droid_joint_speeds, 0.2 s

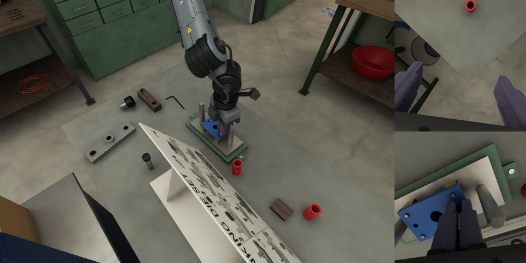R joints -23 56 -22 105 -49 -42 148, 210 -375 71, 0 0 -100, 87 50 0, 8. L joints 94 11 -115 97 -58 -3 -107, 453 -9 308, 9 -13 -99, -97 20 -11, 94. Torso joints 670. Base. Camera 643 -398 627, -60 -9 -79, -8 100 -5

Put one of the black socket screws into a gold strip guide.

[0.01, -0.01, 0.00, 0.00, -0.01, 0.00, 0.02, 0.76, 0.00, 0.00, 0.00, 0.00, 0.00, 0.00, 0.00, 0.00, 0.000, 0.000, 0.000, 0.00]
